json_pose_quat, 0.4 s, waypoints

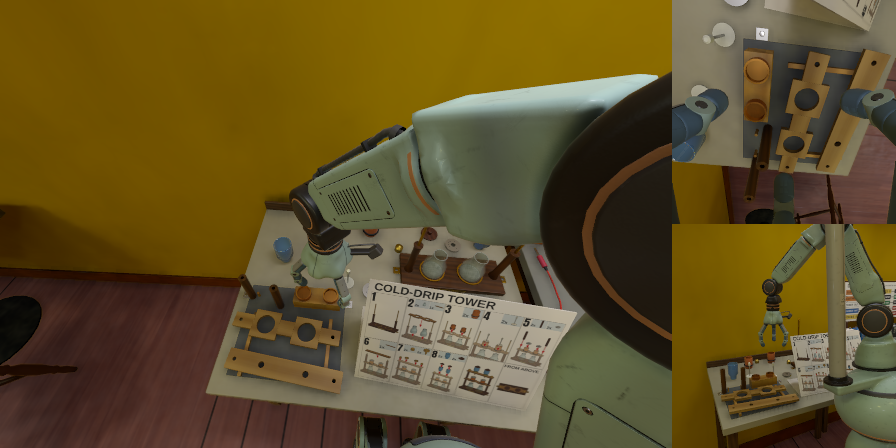R 312 262 975, 0 -1 -100, -92 39 -1, 91, tips 0 -53 146, 46 27 146, -46 26 147. Base. Head 6 52. Camera 47 218 1516, 61 6 -79, 10 -99 0
{"arm": {"position": [0.312, 0.262, 0.975], "rotation": [0.002, 0.550, -0.835, 0.004], "gripper": 0.091, "thumb": [0.000, -0.053, 0.146], "index": [0.046, 0.027, 0.146], "middle": [-0.046, 0.026, 0.147]}, "base": [0.000, 0.000, 0.000], "head": [0.104, 0.908]}

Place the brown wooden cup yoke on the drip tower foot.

{"arm": {"position": [0.263, 0.344, 0.858], "rotation": [-0.001, 0.648, -0.761, -0.001], "gripper": 0.092, "thumb": [0.000, -0.054, 0.146], "middle": [-0.046, 0.027, 0.147]}}
